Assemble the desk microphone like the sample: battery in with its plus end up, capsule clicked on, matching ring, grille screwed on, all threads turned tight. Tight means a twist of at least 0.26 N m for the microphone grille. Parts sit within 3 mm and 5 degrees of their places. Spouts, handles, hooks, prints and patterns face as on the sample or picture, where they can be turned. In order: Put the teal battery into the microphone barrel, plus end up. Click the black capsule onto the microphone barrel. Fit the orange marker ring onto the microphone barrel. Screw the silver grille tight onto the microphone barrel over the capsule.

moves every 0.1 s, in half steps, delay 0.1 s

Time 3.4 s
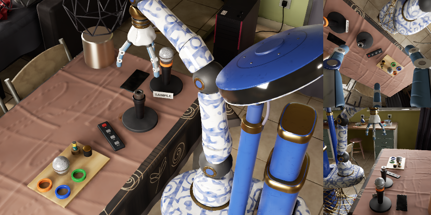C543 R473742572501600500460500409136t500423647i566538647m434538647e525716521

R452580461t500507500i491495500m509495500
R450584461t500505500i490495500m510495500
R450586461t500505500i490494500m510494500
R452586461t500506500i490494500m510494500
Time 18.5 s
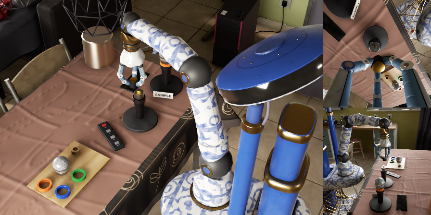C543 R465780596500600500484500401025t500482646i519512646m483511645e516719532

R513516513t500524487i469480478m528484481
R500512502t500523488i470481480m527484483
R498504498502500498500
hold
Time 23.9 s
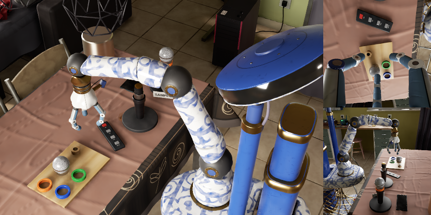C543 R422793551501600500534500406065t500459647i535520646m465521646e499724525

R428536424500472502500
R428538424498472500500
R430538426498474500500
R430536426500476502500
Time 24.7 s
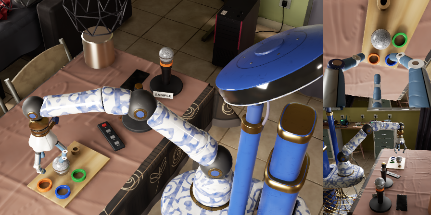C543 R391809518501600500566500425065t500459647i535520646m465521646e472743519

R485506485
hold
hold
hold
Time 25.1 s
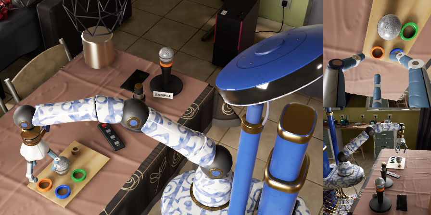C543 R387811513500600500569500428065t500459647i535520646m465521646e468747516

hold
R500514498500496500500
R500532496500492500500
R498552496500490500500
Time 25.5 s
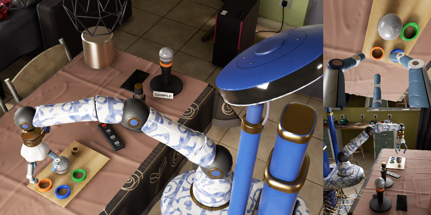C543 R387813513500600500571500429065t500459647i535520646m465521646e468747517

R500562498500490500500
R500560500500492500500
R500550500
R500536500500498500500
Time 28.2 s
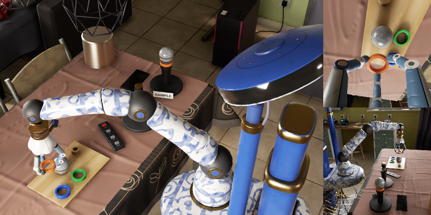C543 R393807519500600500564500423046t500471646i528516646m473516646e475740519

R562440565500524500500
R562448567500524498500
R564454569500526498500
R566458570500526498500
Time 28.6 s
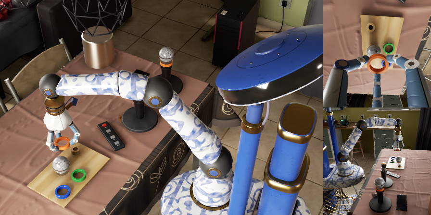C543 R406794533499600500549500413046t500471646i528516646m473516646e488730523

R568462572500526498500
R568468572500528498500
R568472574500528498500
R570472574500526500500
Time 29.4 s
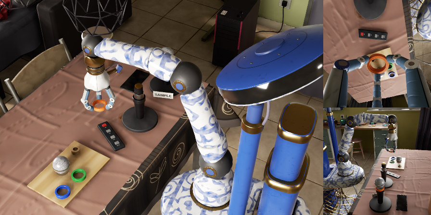C543 R434781564499600499512499401046t500471646i528516646m473516646e509720527

R572486576500524498500
R570490576500522498500
R570494574502520500500
R570496574502518500500
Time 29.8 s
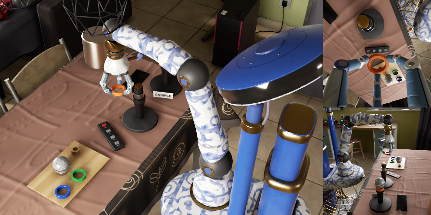C543 R452777583500600499492499400046t500471646i528516646m473516646e514719529

R564500567500514498500
R551506557500510498500m514491495
R530512532
R511516511
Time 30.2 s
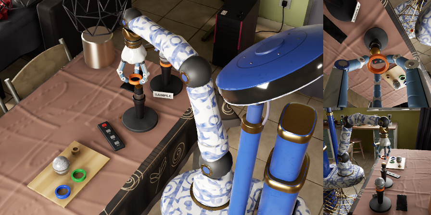C543 R466778598500600499481499402046t500471646i528516646m473516646e516720533

R500512502
hold
R500500498
hold
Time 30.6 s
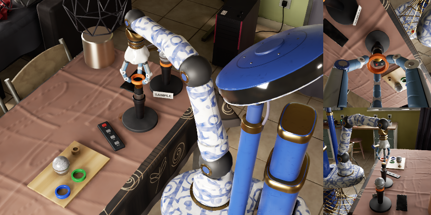C543 R467780599500600500480500402046t500471646i528516646m473515646e516720533

hold
R502512500
R502528502
R502536502
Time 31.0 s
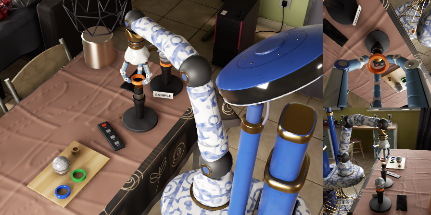C543 R467780599500600500480500402046t500471646i528516646m473515646e516720533

R500542500
R500544500
R500540500i485489494
R500530500
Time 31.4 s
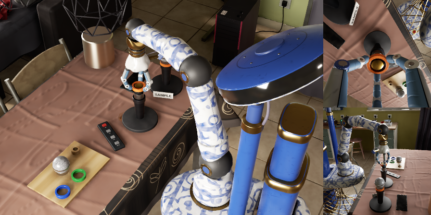C543 R468790599500600500480500402046t500471646i528516646m473515646e516720533

R500520500
R500512500
hold
hold
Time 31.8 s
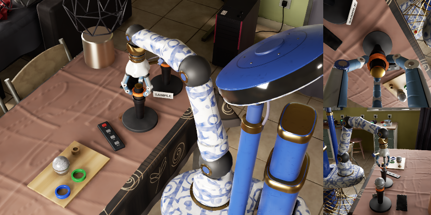C543 R468795599500600500480500402046t500471646i528516646m473515646e515720534

hold
R500506500
R500514500
R500518500
R500518500
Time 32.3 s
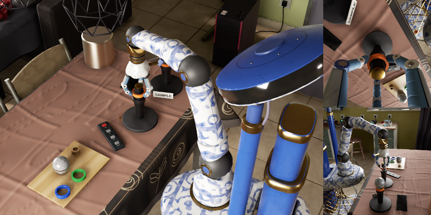C543 R468797599500600500480500402046t500471646i528516646m473515646e515720534

R500514500
R500510500
hold
hold
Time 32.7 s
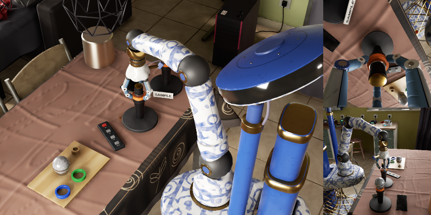C543 R468800599500600500480500402046t500471646i528516646m473515646e514720534

R500500500500502500500t500509497i488492496m511493496
Rt500503499i496497499m504498499
Rt500499500i501500500m499500500
R502496500t500499500i501501500m499501500
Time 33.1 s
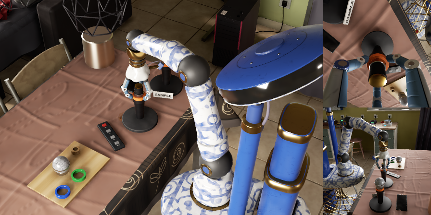C543 R468800599500600500479500402046t500470646i528516646m473516646e514720534

R502482500t500498500i501501500m498501500
R500464500t500498500i502501500m498501500
R496436498t500493500i505503500m495503500
R492410492t500488500i509506500m491505500
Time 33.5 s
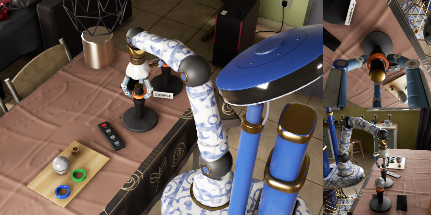C543 R468796599500600500479500402051t500468646i530517646m471517646e515720534

R483400481500498500500i507505500
R472402471500496500500i505503500
R458416456m497502500
R443430443498496500500
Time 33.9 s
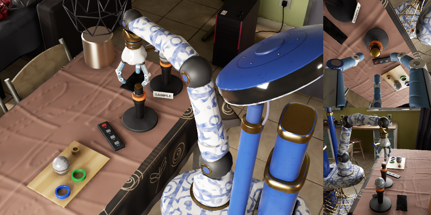C543 R464776595500600500481500402071t500456646i538522646m463521646e516719532

R432448434498496500500
R428468428498496500500
R424486424500494500500
R422500422e465508484
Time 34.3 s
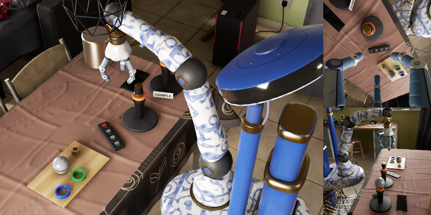C543 R450764582500600500483500401073t500456646i538522646m461522646e511720531

R424514424498496502500e465508482
R426526426498494502500
R428534428
R430542432500496500500
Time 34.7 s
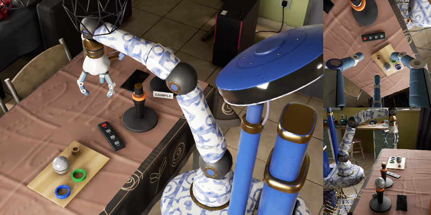C543 R434766565500600500487500401073t500456646i538522646m461522646e504722527

R432550434500494500500
R434556436
R439562439498496502500
R441568441498496502500
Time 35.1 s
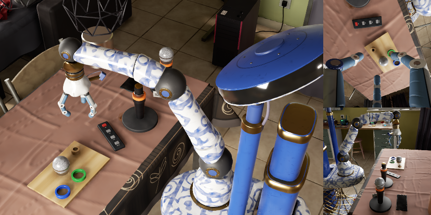C543 R419777550501600500490500400073t500456646i538522646m461522646e495726525

R445574445500496502500
R447580449500496502500
R453582455500496502500
R460580462
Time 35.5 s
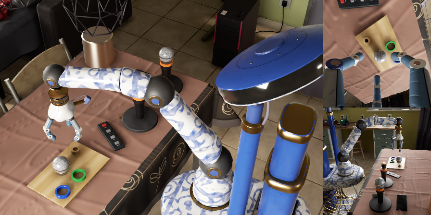C543 R406794537500600500493500400073t500456646i538522646m461522646e486731522

R472562471500498502500
R483540485
R494520492
hold
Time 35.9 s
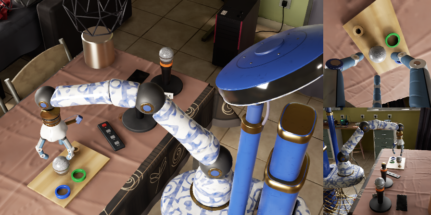C543 R400808531500600500495500400073t500456646i538522646m461522646e480735520

hold
hold
hold
R500516502
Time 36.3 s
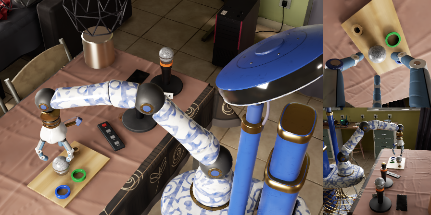C543 R399809530500600500495500400073t500456646i538522646m461522646e480735520

R500534504
R500550502
R502558500
R500546500
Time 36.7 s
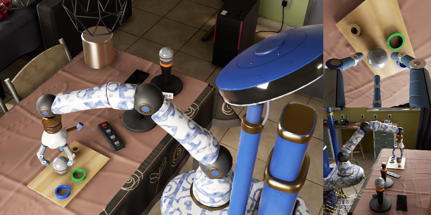C543 R400817531500600500495500400073t500456646i538522646m461522646e479736521

R500528500
R500512500
hold
hold
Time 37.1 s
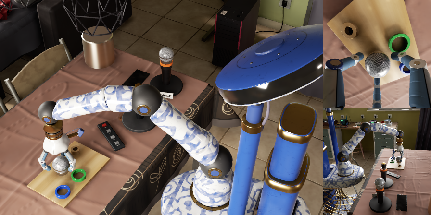C543 R400823531500600500495500400073t500456646i538522646m461522646e478737521

Rt500503500i498499500m502499500
R500500500500502500500t500505500i496498500m504498500
hold
Rt500505500i496498500m504498500
Rt500505500i496498500m504497500
Ri496498500m504497500
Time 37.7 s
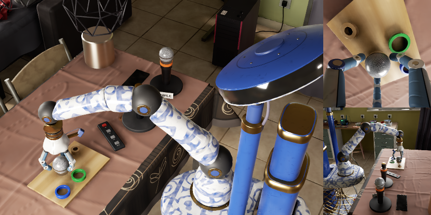C543 R400823531500600500494500400064t500461646i535520646m465521646e478737521

Rt500504500i496497500m504497500
Rt500504500i496497500m504498500
R502496500t500499500i501500500m501500500
R504482502t500505499i493496498m507496498
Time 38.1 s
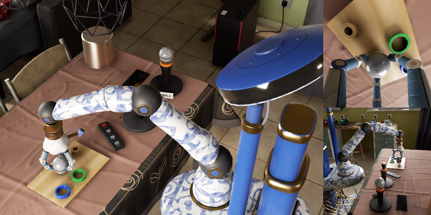C543 R400823531500600500494500400056t500465647i532519647m468518647e478737521

R508464508500498500500t500511497i485491495m515492495
R526444527t500517494i479488492m520489492
R545430546500496498500t500516495m519489493
R557426557t500515495
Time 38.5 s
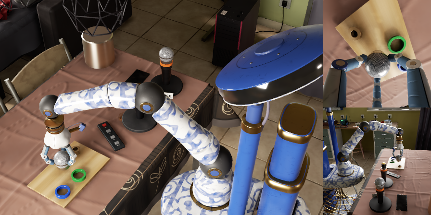C543 R402815533499600500495500400053t500466646i531518646m470517646e482734522

R562432563500496500500
R566438564500496500500
R568440566500494498500m518489493
R568442568500494498500
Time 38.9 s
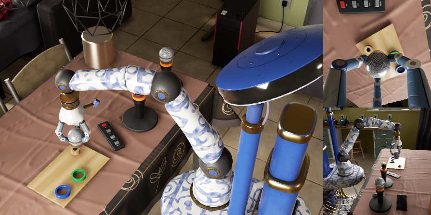C543 R415800547499600500498500400053t500467646i531518646m470517646e494726525

R570444570500496498500
R570448570500496498500
R570452570500494498500
R572454570500494498500
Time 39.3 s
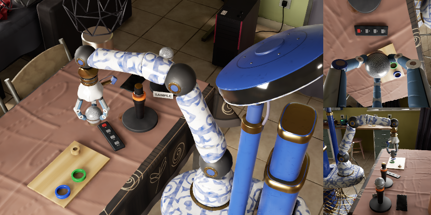C543 R429789560499600500502500400053t500467646i531518646m470517646e505722527

R574454572500496500500
R574458574500496500500
R574462574502494498500
R574468574
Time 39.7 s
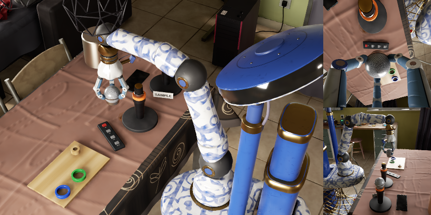C543 R447778578499600499506499400053t500467646i531518646m470517646e512720529

R574474574500496498500
R568482570
R557494559500498500500
R534508534
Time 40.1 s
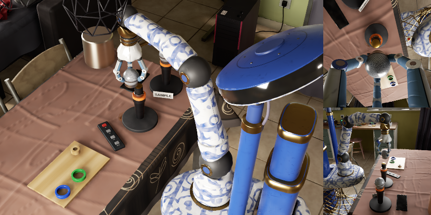C543 R463772595500600499509499400053t500467646i531518646m470517646e515720533

R513516513
R502512502502500498500
R500504500
hold
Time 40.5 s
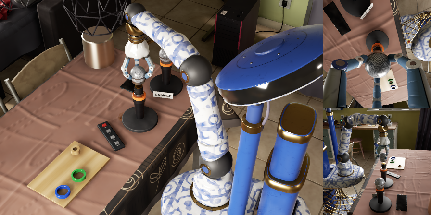C543 R468774599500600500510500401053t500467646i531518646m470517646e516720534

hold
hold
R500510500
R500524500
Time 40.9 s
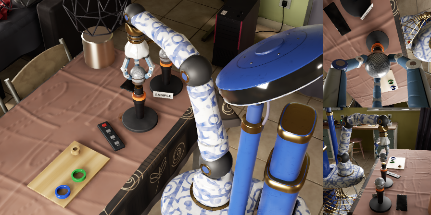C543 R467775599500600500510500401053t500467646i531518646m470517646e516720534

R500532500
R500534498i480490493m517488493
R500536500
R500536500
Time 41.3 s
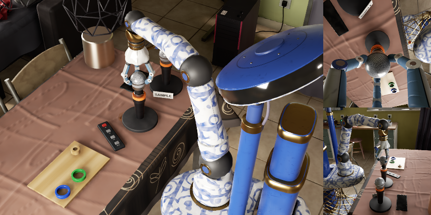C543 R467782599500600500510500401053t500467646i530518646m470517646e516720534

R500530500
R500522500
R500516500
R500514500
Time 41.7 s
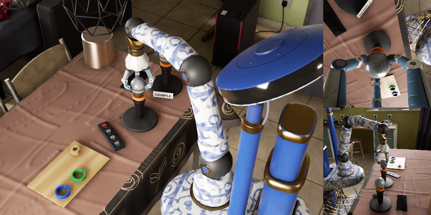C543 R467788599500600500510500401053t500467646i530518646m470517646e516720534

R500508500
hold
Ri481488493m518489493
hold
R500504500500504500500
R500502500500522500500
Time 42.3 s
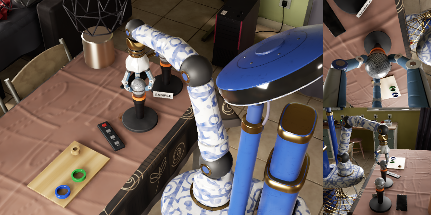C543 R468789599500600500510500400053t500467646i530518646m470517646e516720534

R500502500500546500500
R500504500498574500500e490502495
R500504500498596500500
R500502500500602500500
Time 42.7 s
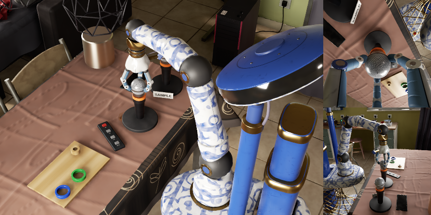C543 R468789599500600500485500401053t500467646i531518646m470517646e515720533

R500502500500604500500
R500502500498604500500
R500502500498606502500
R500502500500606502500
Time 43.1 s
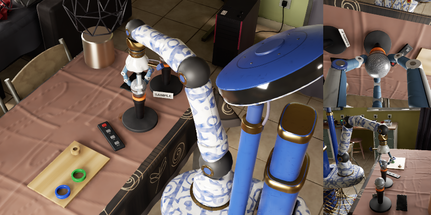C543 R468790599500600500420500439053t500467646i531517646m470517646e514720532

R500502500500606500500
R498502500498606500500
R498502500498604502500
R498502500500604502500
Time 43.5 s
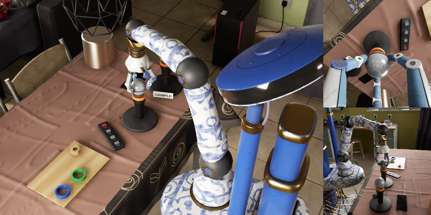C543 R468790599500600500403500525053t500466646i531517646m470517646e513720531

R498502500500606500500
R498502500500604500500
R498502500500604502500i480491493m517489494
R498502500500606502500
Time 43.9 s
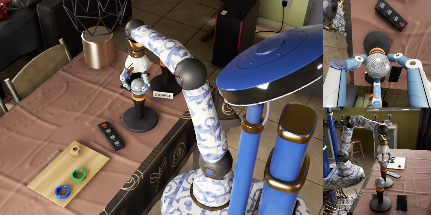C543 R468790599501600500449500586053t500466646i531517646m470517646e512720531

R498502500500604500500
R498502500500604500500e485502491
R498502502500606502500
R498502502500604500500
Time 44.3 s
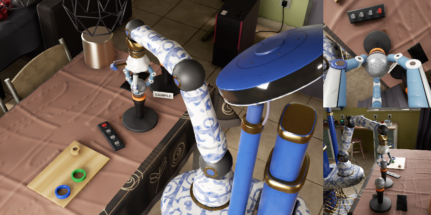C543 R468790599500600500526500597053t500466646i530518646m470517646e510720529

R498502502500604500500
R498500502500604500500
R498500502500604500500
R498502500500604500500i482489493
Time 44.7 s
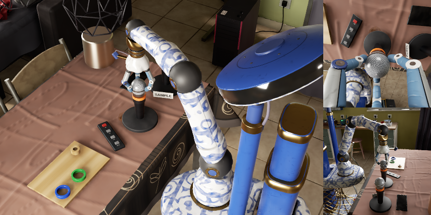C543 R468790599500600499587500549053t500466646i530518646m469516646e507721528

R500500500502604500500
R500500502500604500500
R500500502500600500500
R498500502500584500500
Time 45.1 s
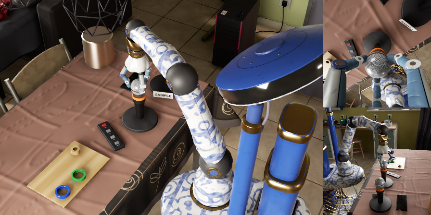C543 R467790599500600500596500472053t500467646i530518646m470517646e505722527

R498500500500564500500
R500500500500536500500
hold
hold
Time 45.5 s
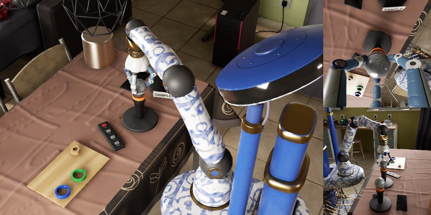C543 R467790599500600500572500430053t500467646i530518646m470517646e502722525

R500500500500498500500t500511497i486491496m514491496
R500500500500496500500t500504499i495497499m505497499
Rt500499500i501500500m500501500
R500500500500496500500t500499500i501500500m499501500
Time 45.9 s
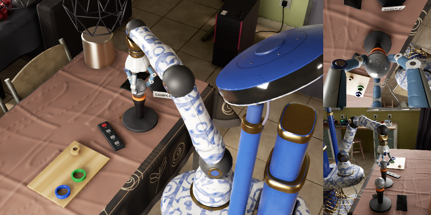C543 R467790599500600500572500431054t500466646i531518646m469517646e503722525

R500500500500490500500t500498500i501500500m499501500
R500500500500482500500t500498500i502501500m498501500
R500500500500464500500t500495500i504502500m496502500
R500500500500444500500t500495500i505502500m497503500
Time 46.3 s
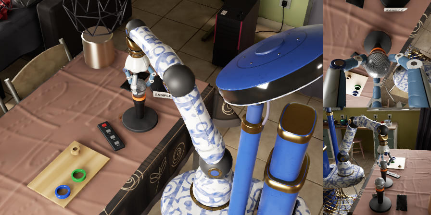C543 R467790599500600500577500437059t500464646i532520647m467518647e503722526

R502500500502422500500i503501500m498502500
R500500500502406500500i501500500
R500498500500400500500
R500498500500398500500
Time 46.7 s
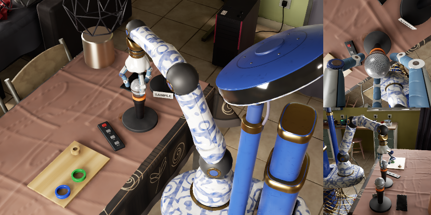C543 R468790599500600500599500488067t500459646i536521646m465520646e506721527

R502500500502398500500
R500500500500398500500
R500498500500398500500
R500498500500400500500
